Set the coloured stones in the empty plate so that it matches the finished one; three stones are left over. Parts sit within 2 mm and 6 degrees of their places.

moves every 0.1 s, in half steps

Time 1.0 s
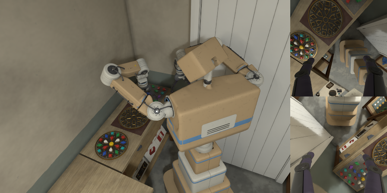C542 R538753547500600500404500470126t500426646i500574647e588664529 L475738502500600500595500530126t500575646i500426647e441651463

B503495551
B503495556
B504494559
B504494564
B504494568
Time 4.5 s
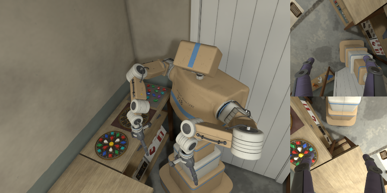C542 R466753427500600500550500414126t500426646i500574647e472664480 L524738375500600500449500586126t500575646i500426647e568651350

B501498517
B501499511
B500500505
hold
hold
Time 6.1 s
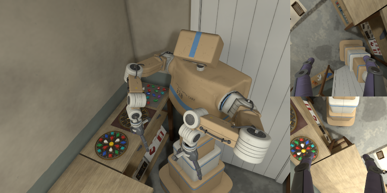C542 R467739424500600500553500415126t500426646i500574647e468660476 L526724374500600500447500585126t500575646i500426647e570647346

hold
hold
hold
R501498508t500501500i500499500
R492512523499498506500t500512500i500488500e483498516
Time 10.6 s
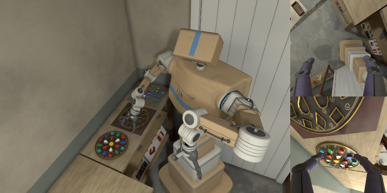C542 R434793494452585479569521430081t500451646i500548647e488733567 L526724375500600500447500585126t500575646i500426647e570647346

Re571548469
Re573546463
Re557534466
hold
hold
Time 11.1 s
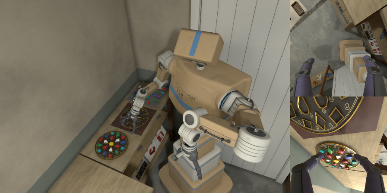C542 R434793494452585479568521430081t500451646i500548647e503742559 L526724375500600500447500585126t500575646i500426647e570647346

hold
Re502502498
Re520512482
Re543522466
Re553524452
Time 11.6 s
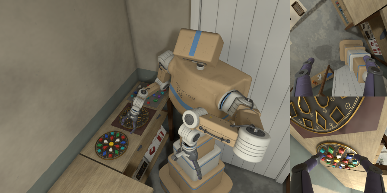C542 R434793494452585479568522430081t500451646i500548647e507745556 L526724375500600500447500585126t500575646i500426647e570647346

Re551522449
Re545518449
Re539514450
Re527508465
hold
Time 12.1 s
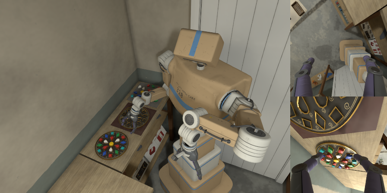C542 R434793494452585479568521430081t500451646i500548647e519749542 L526724375500600500447500585126t500575646i500426647e570647346

hold
R500498504
hold
R501498506500502500500t500507500i500494500
R502498524502510496500t500513500i500488500
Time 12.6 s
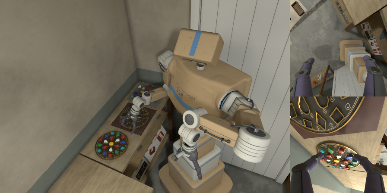C542 R434793495451585479568522430079t500452646i500548647e520749543 L526724375500600500447500585126t500575646i500426647e570647346

R505500548503520492500
R507502574505526489500t500511500i500488500
R510504596505532485500t500511500i500488500
R511506605504534483500t500511500i500488500
R509506606504534483500t500511500i500488500
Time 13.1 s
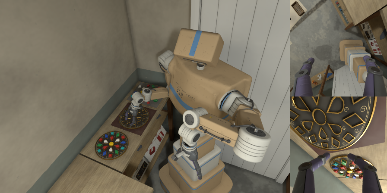C542 R436795515458590493552518416042t500471646i500530647e525750536 L526724375500600500447500585126t500575646i500426647e570647346

R509504608502534484500t500508498i500488497
R509504610502536484500t500504500i500496500
R509504608502534484500t500508498i500488497
R507504612500536484500t500515495i500478492
R509504608498534484500t500498501i500502501
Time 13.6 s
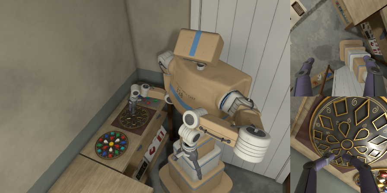C542 R438797543471596504526512404012t500485644i500513644e519750524 L526724375500600500447500585126t500575646i500426647e570647346

R509504610498536482500
R507504612496536482500
R507504612496534484500
R509504610494534484500t500499500
R509504606495534486500
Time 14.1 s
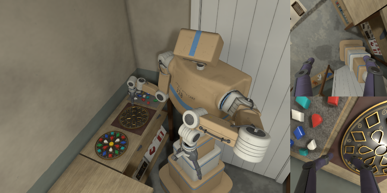C542 R441799571488599506496505400027t500478646i500521647e504749532 L526724375500600500447500585126t500575646i500426647e570647346

R508504596493534487500
R508502584493532487500
R506500564493528489500
R504498542495522492500
R504498518498512496500
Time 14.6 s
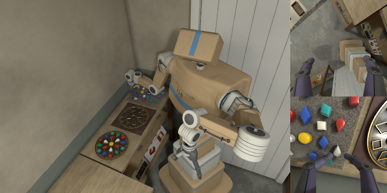C542 R442801590499600501472500404027t500478646i500522647e494745547 L526724375500600500447500585126t500575646i500426647e570647346

hold
hold
L504498500
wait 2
R502496500
R502494500
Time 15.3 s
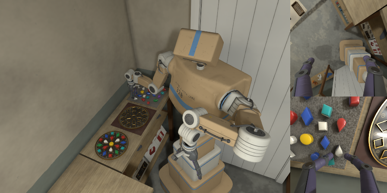C542 R442801591500600500469500405027t500478646i500522647e494744547 L526724375500600500447500585126t500575646i500426647e570647346

hold
hold
hold
R504510498
R506520497
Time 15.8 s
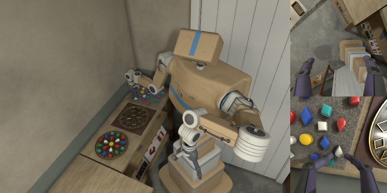C542 R443802591500600500469500405027t500478646i500522647e494744547 L526724375500600500447500585126t500575646i500426647e570647346

R504522498
R502516500t500505500i500495500
R502508500
R502502500t500505500i500495500
Ri500499500
Rt500504499i500494498
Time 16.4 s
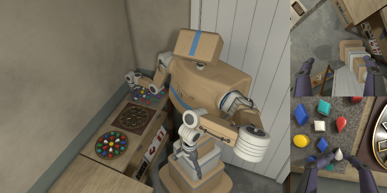C542 R443806591500600500469500405020t500482646i500519647e495745547 L526724375500600500447500585126t500575646i500426647e570647346

Rt500508497i500487495
Rt500511495i500483493
R504496500
R504484500t500511496i500483494
R502470500
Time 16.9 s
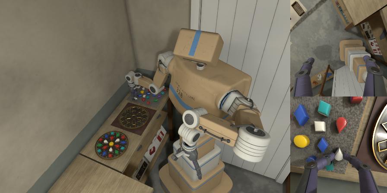C542 R443805591500600500469500405018t500483645i500517646e495745547 L526724375500600500447500585126t500575646i500426647e570647346

R499460494500502500500
R498458484500504500500
R492466463500506500500
R486480443500506500500
R482490423500506500500
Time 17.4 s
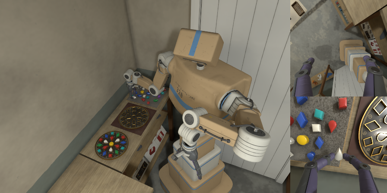C542 R441797584500600501465501406017t500483646i500517646e495746543 L526724375500600500447500585126t500575646i500426647e570647346

R481496411500508500500
R480498405498508500500
R478498406498506500500e512506475
R479496408498506500500
R479498408500506500500
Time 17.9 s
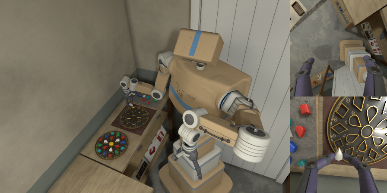C542 R435797559500600501460501408017t500483646i500517646e498748535 L526724375500600500447500585126t500575646i500426647e570647346

R480504418498508500500
R483508427498506500500
R489510447498506502500
R492510465
R498506484
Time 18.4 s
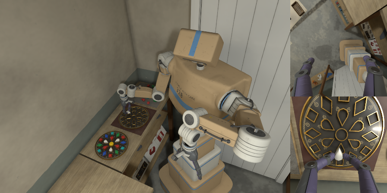C542 R431799543500600501455501411017t500483646i500517646e498748532 L526724375500600500447500585126t500575646i500426647e570647346

R500500496500500500500
hold
hold
R502498502
hold
R502504500
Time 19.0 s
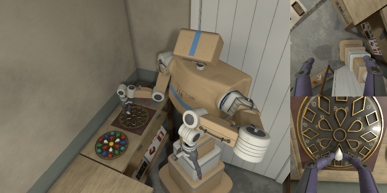C542 R431800542500600501455501411017t500483646i500517646e498748532 L526724375500600500447500585126t500575646i500426647e570647346

R502514500500502500500
R502520500
R502518502
R502512502t500506498i500492497
R502506500t500499500i500499500
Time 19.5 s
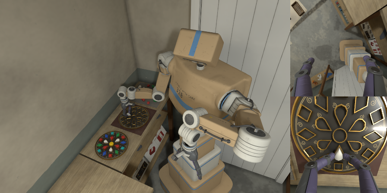C542 R431804542500600501454501411018t500483646i500517646e498748532 L526724375500600500447500585126t500575646i500426647e570647346

Rt500498500i500502500
Rt500496500i500504500
Rt500497500
hold
Ri500502500
R502490502t500499500
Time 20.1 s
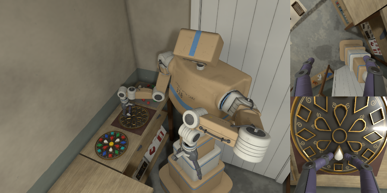C542 R431805542500600501454501411027t500478646i500521647e498748532 L526724375500600500447500585126t500575646i500426647e570647346

R502478502
R502466504500504500500
R505458510500508500500
R511462527500516500500t500496500i500503500
R521476548500524500500
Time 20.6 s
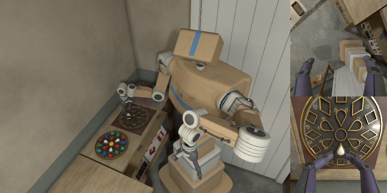C542 R432797545500600501448501414029t500477646i500523647e498748533 L526724375500600500447500585126t500575646i500426647e570647346

R529488567498528500500i500503500
R536496583500528500500
R539498593500530500500
R540498594502530500500
R542498594502530500500
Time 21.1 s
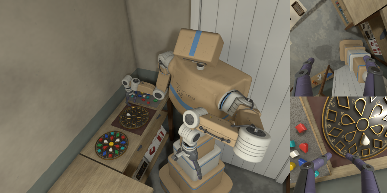C542 R440796566500600500428500431035t500474646i500526647e501748537 L526724375500600500447500585126t500575646i500426647e570647346

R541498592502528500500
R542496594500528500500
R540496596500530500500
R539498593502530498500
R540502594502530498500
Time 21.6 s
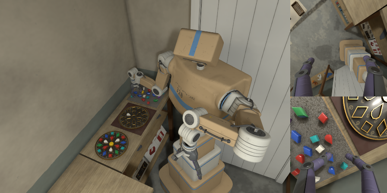C542 R451796591500600500412500452035t500474646i500526647e500747545 L526724375500600500447500585126t500575646i500426647e570647346

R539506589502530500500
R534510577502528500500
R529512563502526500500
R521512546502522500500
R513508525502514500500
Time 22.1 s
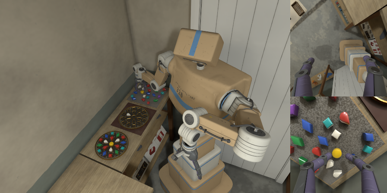C542 R458799609500600500403500475035t500474646i500526647e498743555 L526724375500600500447500585126t500575646i500426647e570647346

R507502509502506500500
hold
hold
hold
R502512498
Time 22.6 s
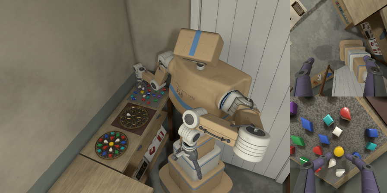C542 R459800611501600500403501478035t500474646i500526647e498743555 L526724375500600500447500585126t500575646i500426647e570647346

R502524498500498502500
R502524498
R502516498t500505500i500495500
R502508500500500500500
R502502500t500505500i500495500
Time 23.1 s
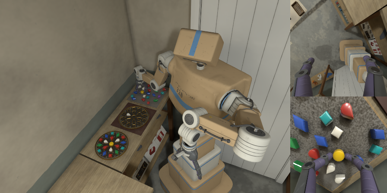C542 R459806610500600500403500477029t500477646i500523647e497743555 L526724375500600500447500585126t500575646i500426647e570647346

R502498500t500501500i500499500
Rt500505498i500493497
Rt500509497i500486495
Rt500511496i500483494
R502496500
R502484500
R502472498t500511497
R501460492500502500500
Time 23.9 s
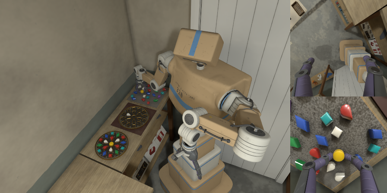C542 R459803610500600500403500477026t500478646i500521646e498743555 L526724375500600500447500585126t500575646i500426647e570647346

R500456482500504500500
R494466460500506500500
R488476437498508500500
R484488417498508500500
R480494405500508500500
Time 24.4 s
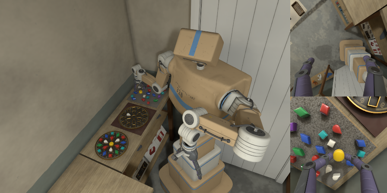C542 R456796598500600500402500482026t500479646i500521646e501746548 L526724375500600500447500585126t500575646i500426647e570647346

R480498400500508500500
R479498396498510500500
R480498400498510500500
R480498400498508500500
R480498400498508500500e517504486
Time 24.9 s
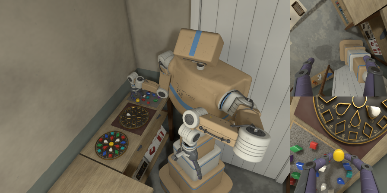C542 R451796574501600501401501490026t500479646i500521646e508749540 L526724375500600500447500585126t500575646i500426647e570647346

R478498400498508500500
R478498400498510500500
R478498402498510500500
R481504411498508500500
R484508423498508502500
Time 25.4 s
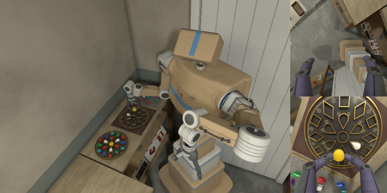C542 R445796547501600501400501498026t500479646i500521646e509750538 L526724375500600500447500585126t500575646i500426647e570647346

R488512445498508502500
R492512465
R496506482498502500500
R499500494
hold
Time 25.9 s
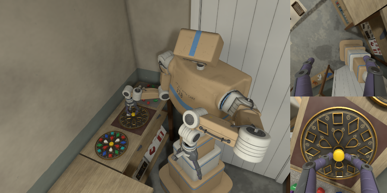C542 R442799536501600500400501502026t500479646i500521646e508750535 L526724375500600500447500585126t500575646i500426647e570647346

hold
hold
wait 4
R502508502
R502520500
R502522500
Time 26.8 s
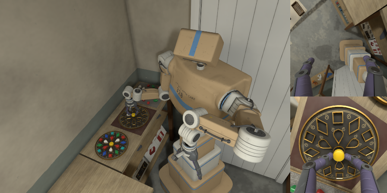C542 R442802536501600500400501502026t500479646i500521646e509750534 L526724375500600500447500585126t500575646i500426647e570647346

R502518500t500508497i500488497
R502510502t500503499i500496499
R502504502t500499500i500501500
Rt500497500i500503500
Rt500496500i500504500
